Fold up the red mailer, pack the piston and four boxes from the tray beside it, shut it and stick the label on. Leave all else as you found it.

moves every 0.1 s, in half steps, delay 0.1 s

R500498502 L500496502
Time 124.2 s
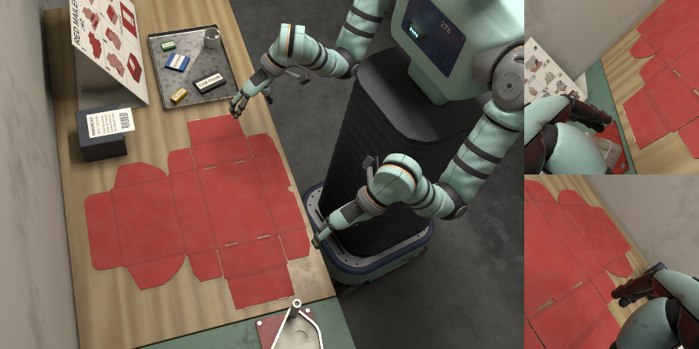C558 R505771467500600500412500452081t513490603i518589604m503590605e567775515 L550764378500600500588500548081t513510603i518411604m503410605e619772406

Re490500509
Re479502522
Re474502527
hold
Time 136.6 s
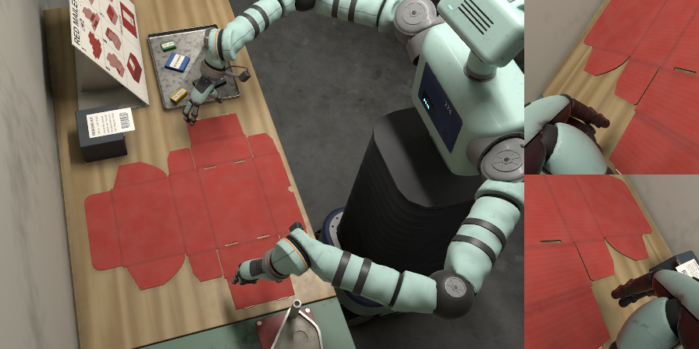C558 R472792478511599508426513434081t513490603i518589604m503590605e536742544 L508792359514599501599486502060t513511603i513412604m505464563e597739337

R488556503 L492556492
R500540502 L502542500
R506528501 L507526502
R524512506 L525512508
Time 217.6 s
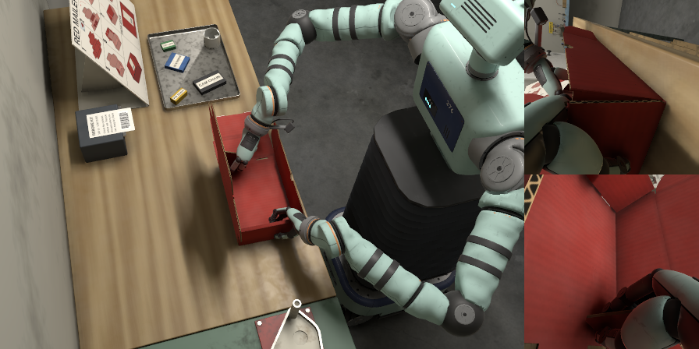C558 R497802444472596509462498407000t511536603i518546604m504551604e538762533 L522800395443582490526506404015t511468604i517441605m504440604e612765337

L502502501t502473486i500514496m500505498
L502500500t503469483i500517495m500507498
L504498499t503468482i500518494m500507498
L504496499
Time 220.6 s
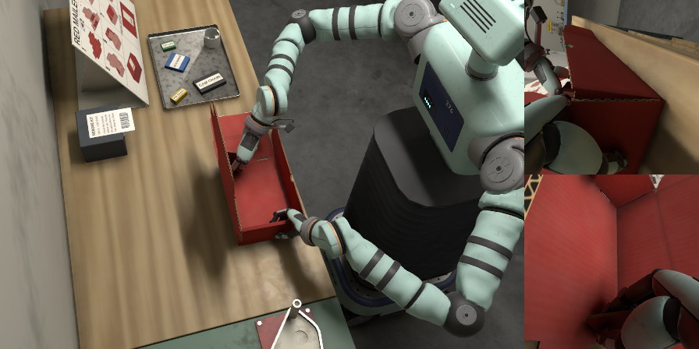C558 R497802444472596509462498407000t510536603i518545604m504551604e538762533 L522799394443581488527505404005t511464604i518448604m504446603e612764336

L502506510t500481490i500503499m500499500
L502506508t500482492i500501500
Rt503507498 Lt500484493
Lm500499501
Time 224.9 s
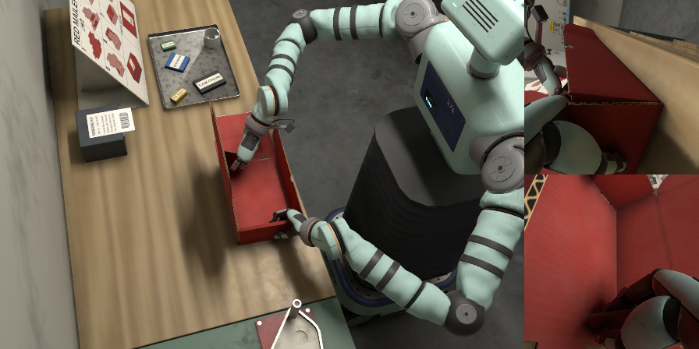C558 R498802445472596509462498407000t510536603i518545604m504550604e538762533 L522800394444582490527506404005t508466605i517449604m503447604e612765336

L499526504t501500499i500497500m500497500
L499526504t502499499i500496500m500496500
L499528502t503503500i500493501m500494501
L498528500t506514499i500488501m500488501
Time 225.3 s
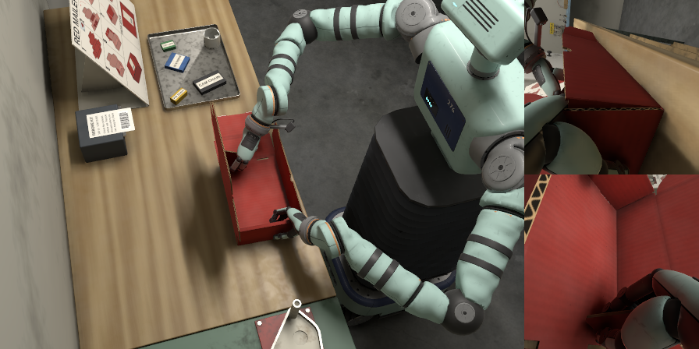C558 R498803445472596509462498407000t510536603i518545604m504551604e538762533 L523801396445583491526507404017t507473605i517445604m503443604e611765337

L496528501t507520498i500483501m500483501
L496528501t507527497i500480501m500480501
Lt502517499
R498500499 Lt499507501i500494500m500494501
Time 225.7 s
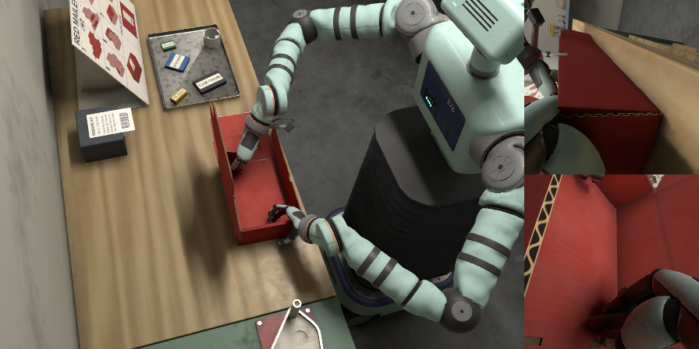C558 R497803445472596509462498407000t510536603i518545604m504551604e538762532 L522802397445583491525506403056t514494603i517426606m503425605e611766338

Lt498499501i500501499m500501500
Li500503500m500503500
Li500503500m500504500
hold
Lm500502500
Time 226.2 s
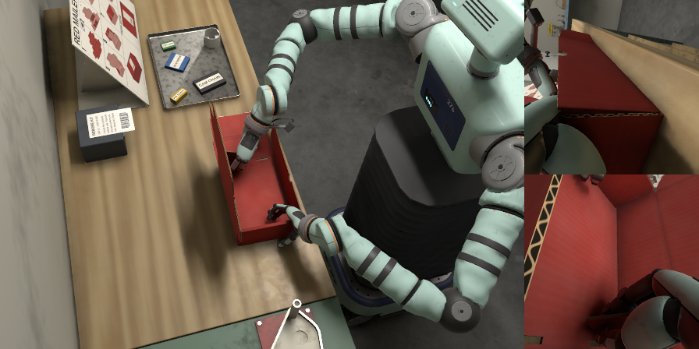C558 R497803445472596509462498407000t510536603i518545604m504551604e538762532 L522802397445583490525506403058t512496604i517425606m503424605e610766338

L498526492
L499526494
L499528494
hold
L498528492
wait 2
Rt501504499i499497499 L498516492t500495501i500504500m500504500
Rt501500500i500499500m500499500 L500504490
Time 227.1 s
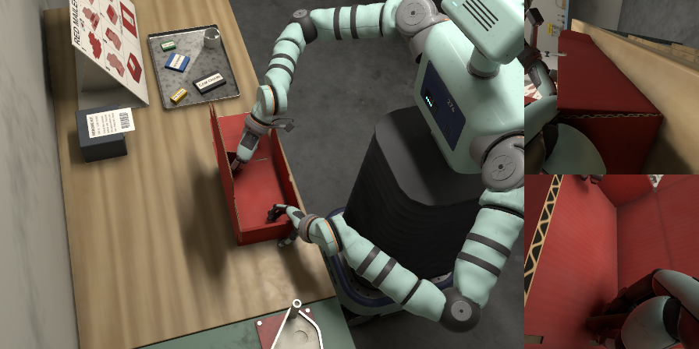C558 R497803445472596509462498407000t510536603i518545604m504551604e538762532 L522802397445583491526506403057t512496604i517426606m503426605e610766338

Rt500499500i500501500m500501500 L500490492501500506500t500498500i500499500m500501500
R500498500t500498500i501502500m500502500 L502476493503500497500t501490500i500504500m500502500
R502486501t500498500i500503500m500503500 L508458498505498480500t500500499i501501500
R504474501t500498500i500504500m500504500 L513448503508496465500t500493500i500506500m500504500
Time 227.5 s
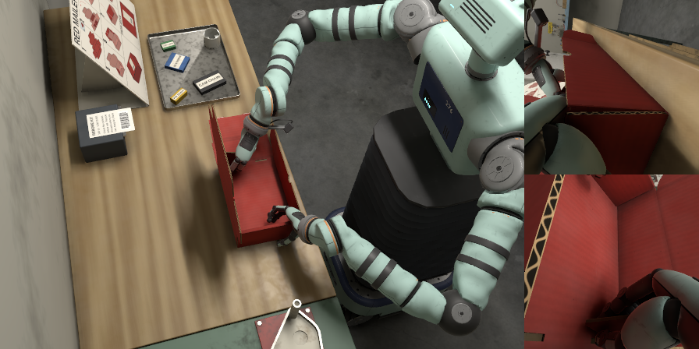C558 R497803445473596510462499407003t509534603i518546604m504552604e538762533 L522800396447584491526506404050t513491605i517428606m503428605e610764337

R504468501t502488501i500510501m500509501 L513446503510494456500t500503500i501500500m500501500
R502464501t502486501i500512501m500509501 L511446503511494454500i500499500
R502448500t503488501i500510501m500506501 L508446506511492452500t500504500
R500428500t502493500m500501500 L497448513510488456500
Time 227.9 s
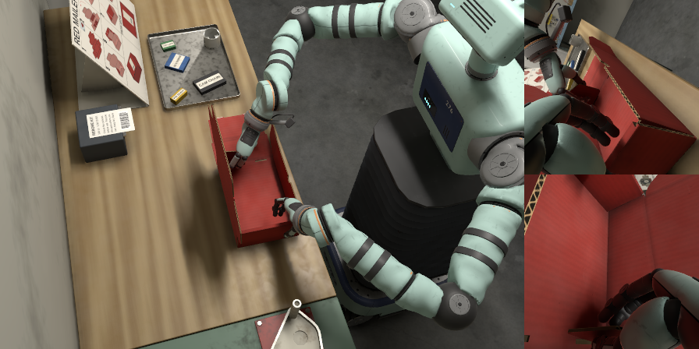C558 R497797445472596510462498407020t511525604i518555605m504560605e537759533 L525789396475597495531504405045t513489605i518431606m503431605e603752336

R501414506500500498500i500503500m500499500 L470464538507476471500
R504412517494500493500 L449486562505466486500
R504432557480498478500 L452524563501470496500
R508458593467502467500 L467560551500478500500
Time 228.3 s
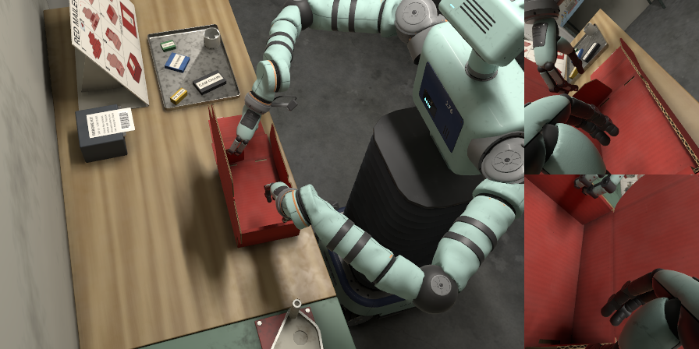C558 R497779446474596508462497407030t512519604i518560605m504561605e534749535 L520782404498600500548501412048t513491605i518430606m503430605e591744343

R527484586467528475500 L484578535
R549504556476554487500 L498582517
R559514529489566497500 L505566503
R560516510496568501500 L503544497
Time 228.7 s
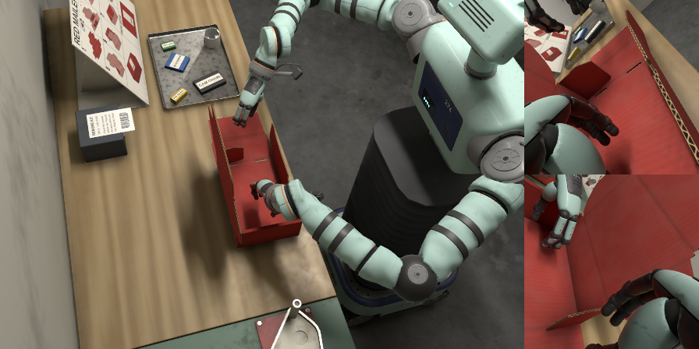C558 R503775462489599489443485419030t512518604i518561605m504561605e543746555 L515798412499600500556500417049t513491605i518430606m503430605e587753349

R559514504497568503500 L501530498
R553512506497566505500e480528460 L500520500
R543510506497554505500 L502516500
R530508503499540502500 Lm500499500
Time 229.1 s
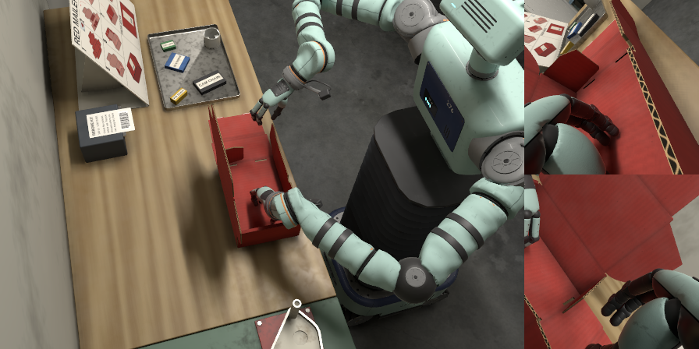C558 R516778465483598493411481458030t512518604i518561605m504561605e543750552 L515803412498600500556501417049t513492604i518431606m503431605e587757350

R514506499500522502500 Lt500499500
Lt500498500i500499500m500498500
hold
L502516500
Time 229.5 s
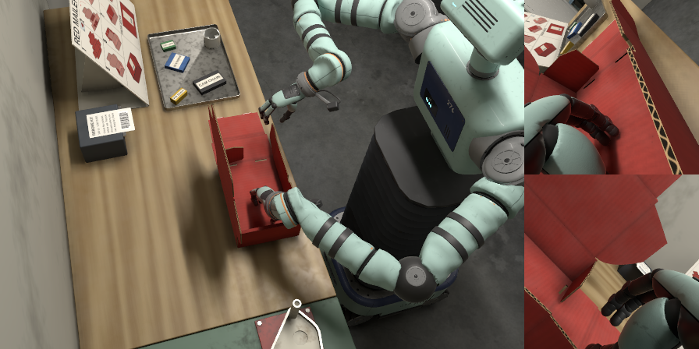C558 R520780465479598495405479476030t512518604i518561605m504561605e540752546 L515803412498600500556501417049t513492604i518431605m503431605e587757350

R500498500t500499500
Rt500496501i499504502m500497499 Lt500497501
Rt500488502i498513502m500486490
Rt500479501i496522501m501476473
Rt500476498i495523497m501480464
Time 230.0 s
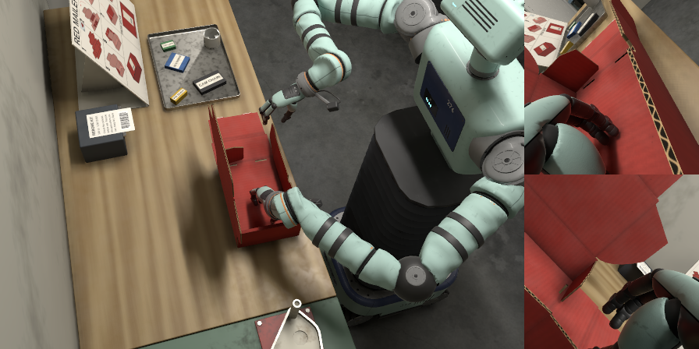C558 R520780465480598495405479476037t512511606i517569607m504552600e540752546 L515803412499600499556500417049t513492605i518431605m503430605e587757350

Rt500482497m501490469 Lt500496500i500498500
Rm501498482
hold
Rm500500497 Lm500499501
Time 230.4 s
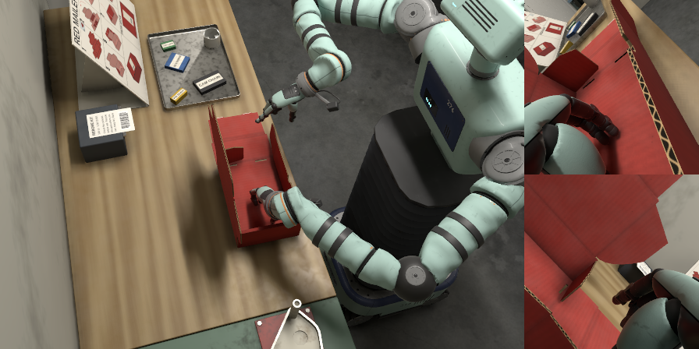C558 R520780465480598495405479476058t512491603i513585605m505537564e540752546 L515803412499600499556500417049t513492605i518430605m503430605e587756350

hold
hold
Lt500496500
Lm500500501
Lt500495500
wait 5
Lt499494500
hold
hold
hold
hold
Lt499493500
hold
hold
hold
Li500499501
Lm500501501
hold
L502516500500500500500t499492499m500501500
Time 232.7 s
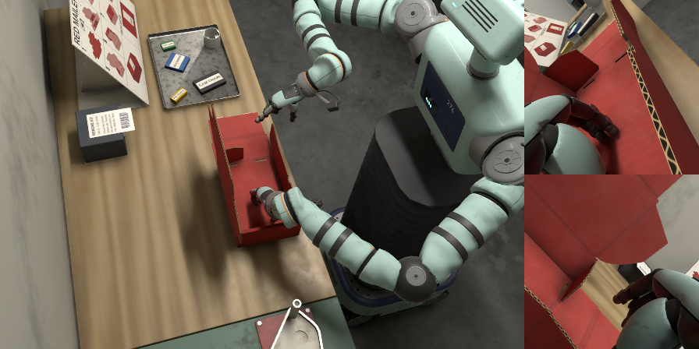C558 R520779465480598495405479475059t512490603i513586605m505537562e540752546 L515803412498600500556501417050t513492605i518430606m503430606e587757350

hold
Lt500494500i500500499m500502500
Lt501491499i500504499m500503499
Li500505499m500504499
L502516500t501493500i500503500m500503500
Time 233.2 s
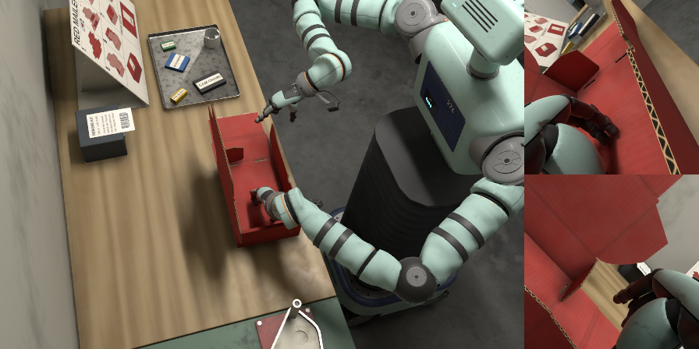C558 R520780465480598495405479476059t512490603i513586605m505537562e540752546 L515803412498600500556501417048t512490604i518430605m503430605e587757350

Lt501495500m500501500
Lt500496500i500502500m500499500
Lt500497500i500501500m500498500
Lt500498500
hold
Lt500499500
hold
Li500500501
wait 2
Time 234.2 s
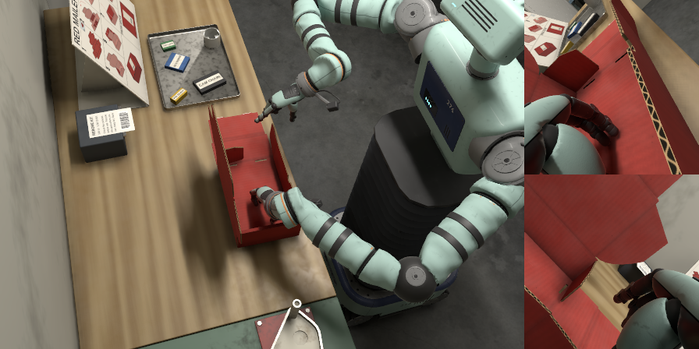C558 R520780465480598495405479476060t512490603i513587605m505537562e540752546 L515804412498600500556501417048t512491604i518431605m503432605e587757350

Li500499500
hold
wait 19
Rt500508501i500496501 L502522500
R500500500t501511497i500491497 L502526500
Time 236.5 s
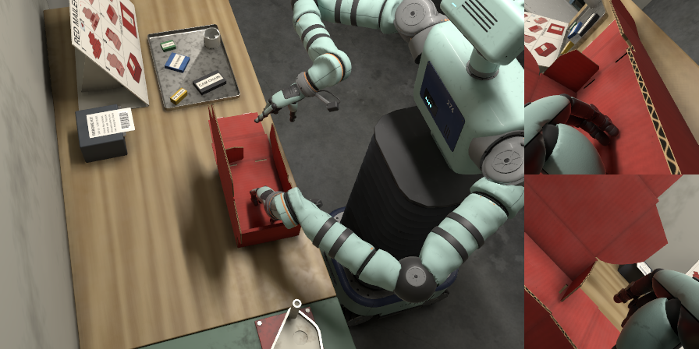C558 R520780465480598495405479476060t512490603i513587604m505537562e540752546 L515804412498600500556501417048t512491604i518431605m503431605e587757350

R500512498t500515492i500488492 L503528497
R497524497t500513487i500490489
R497528497t500510489i500491488 L501528498
R498528499t500502499i500499500
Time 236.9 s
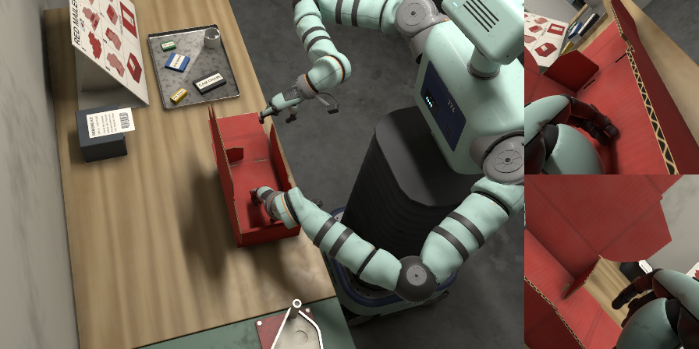C558 R520782465480598495405479476037t513505597i513573599m505537562e540754546 L515804412498600500556501417048t512492603i517431605m503431605e587757350

R498528499t500499499i500500498
R497528497t500500499
R497528497t500504497i501496497m500500499
R498528499t500502498i500499498m501500500
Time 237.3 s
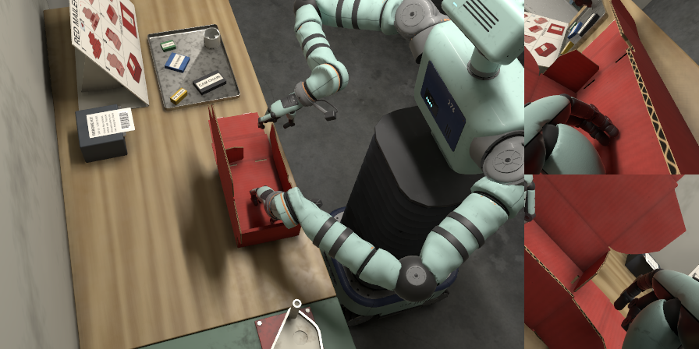C558 R519789465480598495405479476033t513508593i513571594m505537562e542758546 L515804412498600500556501417048t512492603i517431605m503431605e587757350

R500528498500498500500i500499500
R499526496t500502500i500498500m500500499
R498516499t500501499i500501500m499500500
Rt500504499i500498499m499500502
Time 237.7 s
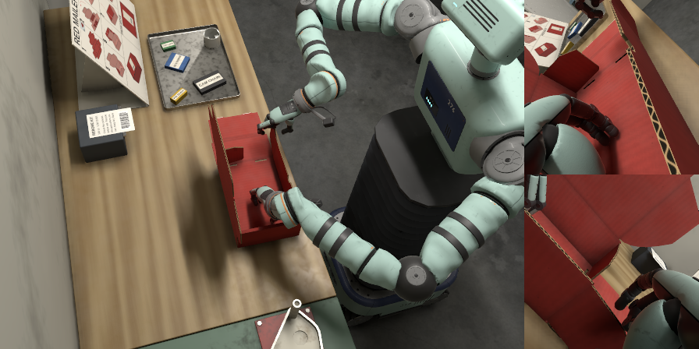C558 R519795464479598495406479475029t513511591i513569593m506537559e544762547 L515804412498600500556501417048t512492603i517431605m503431605e587757351

Rt500506499i500495499m500500501
Rt501507499i501493499m500500498
Ri501495499m500500497
R500498498t500495500i500503499m500500503
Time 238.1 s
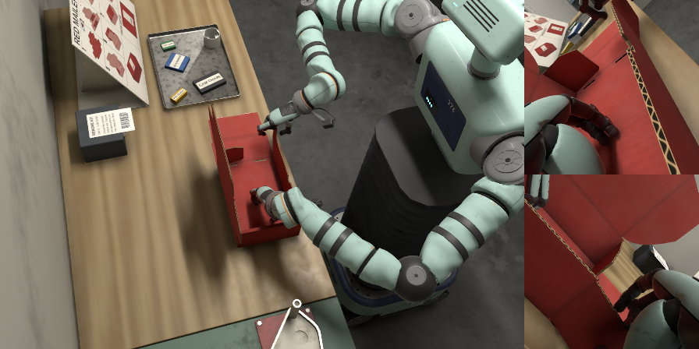C558 R519796464480598495406479475022t513516590i513565592m505537560e544762547 L515804412498600500556501417048t512492603i517432605m503431605e587757351

Rm500499504
Rm500499505
R498498499m500500503
Rm500500503
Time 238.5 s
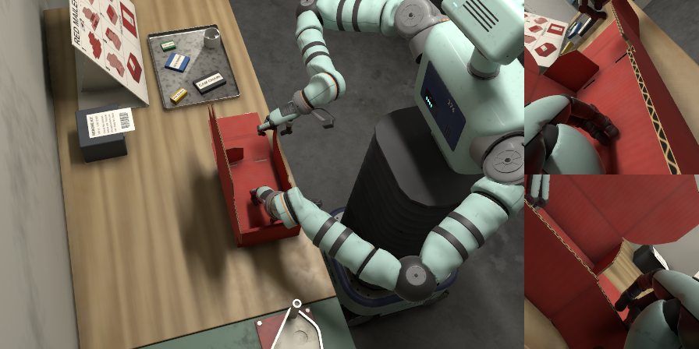C558 R519796464480598495406479475027t513512590i513567591m505536562e544762547 L515804412498600500556501417048t512492603i517432605m504432605e587757350

hold
hold
R468498506
R438496507m501500500
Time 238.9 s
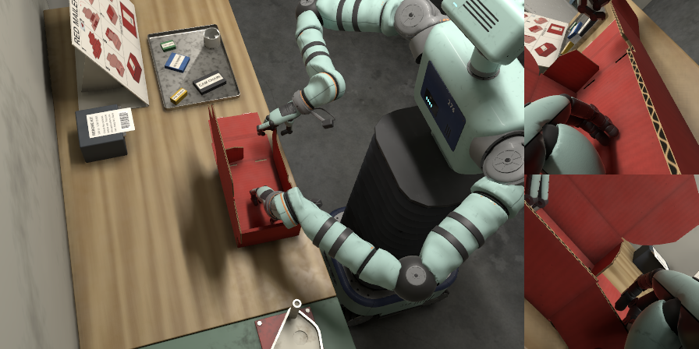C558 R518796464480598495406479475028t513511590i513568591m505536565e544762547 L515804412498600500556501417048t512492603i517431605m504431605e587757350

R428496493m500500498
R430496474e481488472
R443496452500500500500
R461498435
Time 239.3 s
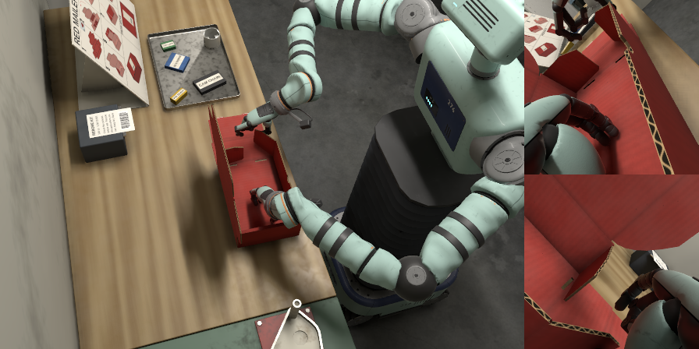C558 R503795461480598495405479475029t513511590i513568591m505536563e541759545 L515804412498600500556501417048t512492603i517432605m503431605e587757350

R484498426
R504498425
R526500430
R540500437e495514439
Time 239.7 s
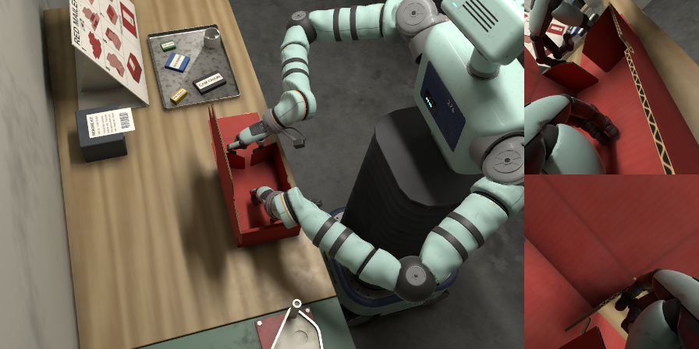C558 R501795446480598495405480475028t512511590i513568591m505536563e537761530 L515804412498600500556501417048t512492603i517432605m504432605e587757350

R540500447t501500500e497510447
R530498462
R503492495
R478482528
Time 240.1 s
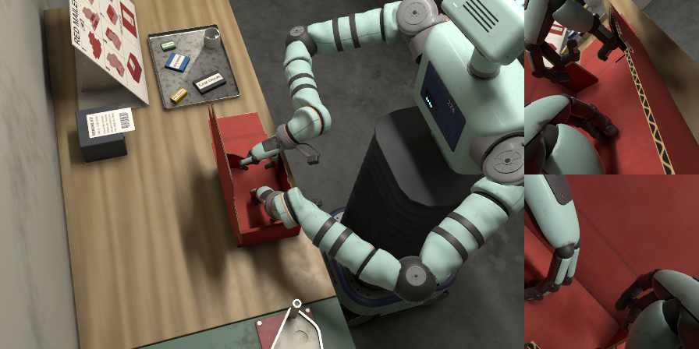C558 R509795436480598495405479475028t513511590i513568591m505536563e536764519 L515804412498600500556501417048t512492603i518431605m504431605e587757351

R470466545
R471456548
R477464557t501499500
R484480568t500499500
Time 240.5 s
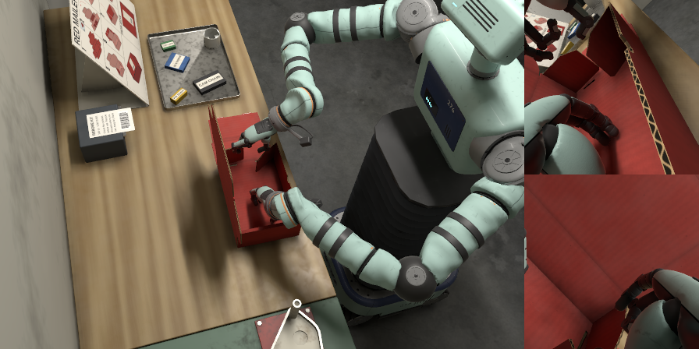C558 R503787446480598495406479475028t513511590i513568591m505536563e536759527 L515804412498600500556501417048t512492603i518431605m504431605e587757350

R489492563e511480561
R491496548
R494498524
R498500507
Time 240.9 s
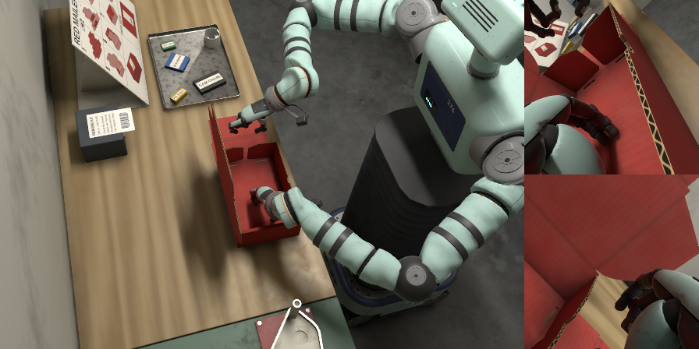C558 R501785458480598495406479475029t513511591i513568591m505536563e538755540 L515804412498600500556501417048t512492603i517431605m503431605e587757350

hold
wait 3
R498500499
R496500499
hold
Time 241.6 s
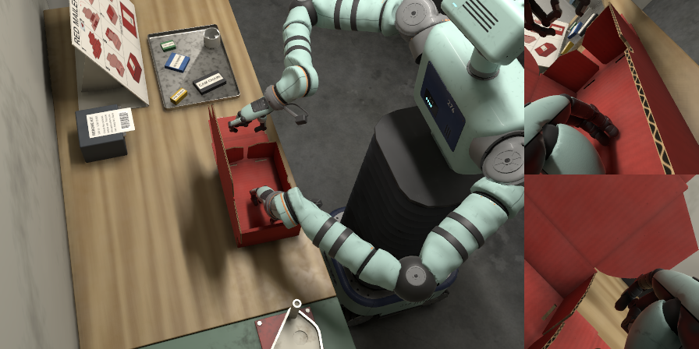C558 R501786458480598495405479475029t513511591i513568591m505536563e538755541 L515804412498600500556501417048t512492603i517431605m504431605e587757350

hold
hold
R486512528509492502500
R474526560517482502500
R467536584521474503500
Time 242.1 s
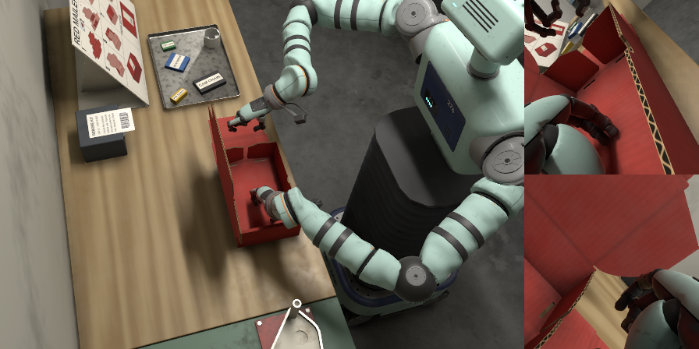C558 R500787461479598497406479472029t513511591i513568591m505536563e539755543 L515804412498600500556501417048t512492603i518431605m504431605e587757350

R462540596524470504500
R461544594524470506500
R465550583522474505500
R479552548515484502500
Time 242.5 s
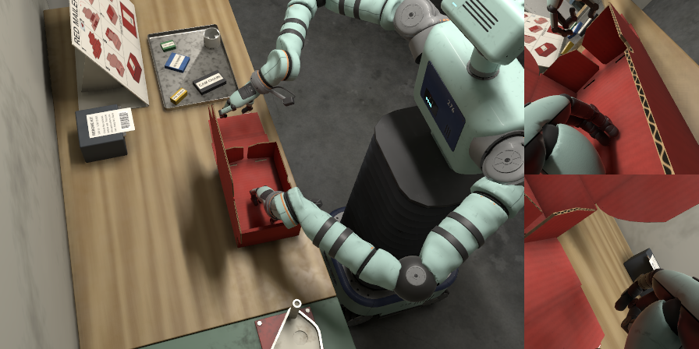C558 R492795481475596509416483449029t513511591i513568591m505536563e547750559 L515804412498600500556501417048t512492603i517432605m504431605e587757350

R493550514e506514501
R500538498
R499526496
R500514498
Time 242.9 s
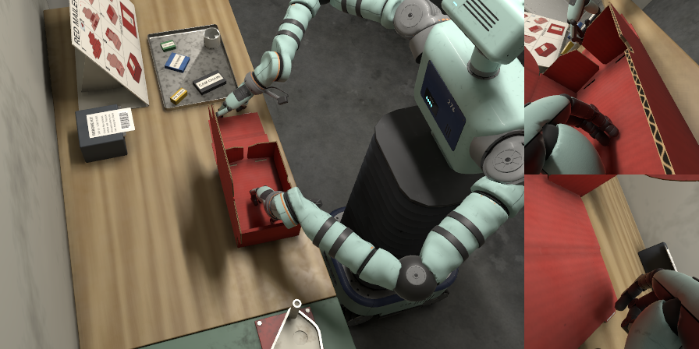C558 R489806488473595514420485442029t513511591i513568591m505536563e550752561 L515804412498600500556501417048t512492603i518432605m504432605e587757351

hold
Rt501500500
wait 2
R498504492
R499504486t502499501
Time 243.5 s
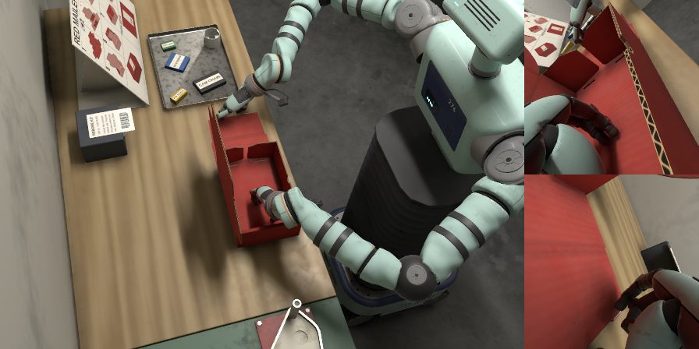C558 R490807487473595514420486442028t512512590i513568591m505536563e550753561 L515804412498600500556501417048t512492603i517431605m503431605e587757351

R500504484
R502504483t503498501
hold
Rt505498500
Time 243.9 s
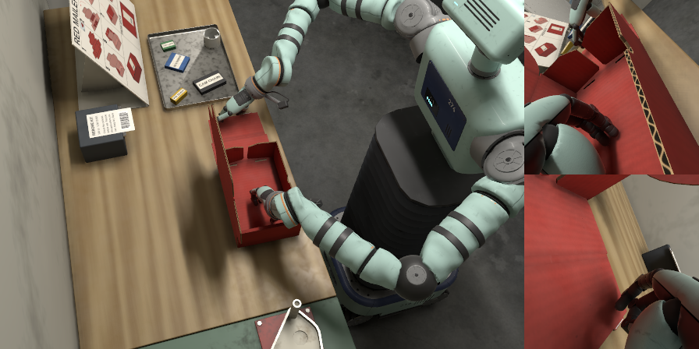C558 R490807485473595514420486442028t510512591i513568591m505536563e549754559 L515804412498600500556501417048t512492603i517432605m503432605e587757351

R501498494t506498500
R501490494t507499500
R502480491
R503474489500500500500t507500500
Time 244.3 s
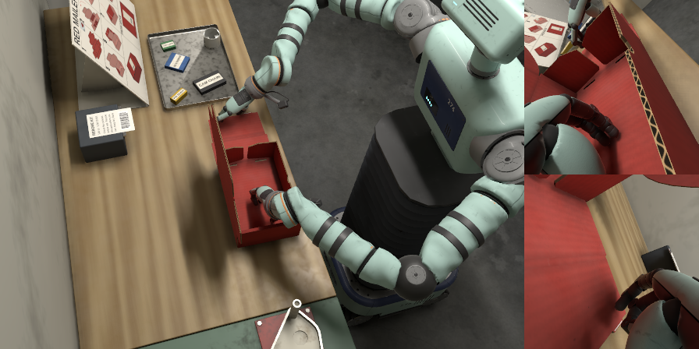C558 R490806485473595514420486442030t511510591i513568591m505536563e549753559 L515804412498600500556501417048t512493603i517432605m503432605e587757351

R503472487
R504470483
R505468478t508501499
R506468474t509501499
